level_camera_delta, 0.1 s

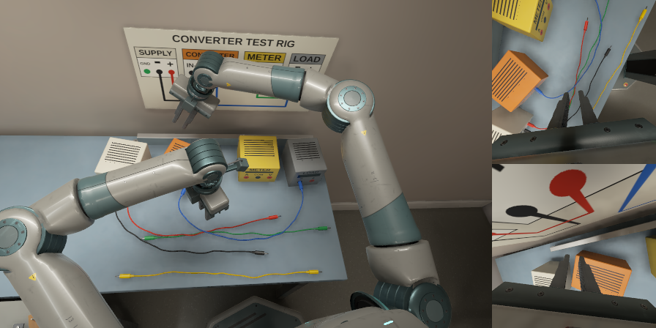R -127 763 600, -36 93 10, 86 37 -34, 23. L -28 768 307, -1 100 0, 54 0 -84, 23. Base. Camera 931, 9 85 51, 99 -10 0

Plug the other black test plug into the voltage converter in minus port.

R500500500 L560501477500521499500 B500500500
